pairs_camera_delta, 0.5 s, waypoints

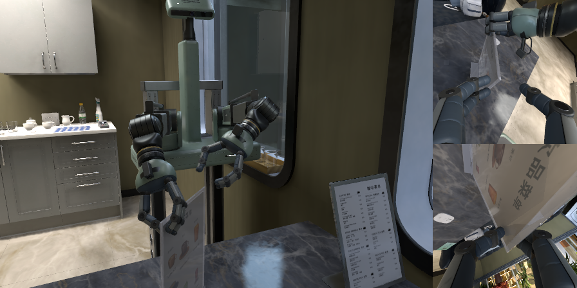R -98 167 589, 30 83 -48, 92 -37 -7, 0, tips 0 -8 144, 12 8 146, -12 8 146. L -15 79 765, -63 71 -30, -76 -52 39, 48, tips 0 33 145, 12 -32 146, -12 -32 146. Camera 557, -1 -98 -20

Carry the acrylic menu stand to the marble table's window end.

R: position x=+25 y=-1 z=-1 rotation rx=-0.4 ry=-18.7 rz=-4.4 thumb thumb_x=+0 thumb_y=+27 thumb_z=-17 index index_x=+0 index_y=-26 index_z=-15 middle middle_x=+0 middle_y=-24 middle_z=-14 | L: position x=+0 y=+0 z=+0 grip=+1 thumb thumb_x=+0 thumb_y=+0 thumb_z=+0 index index_x=+0 index_y=+0 index_z=+0 middle middle_x=+0 middle_y=+0 middle_z=+0
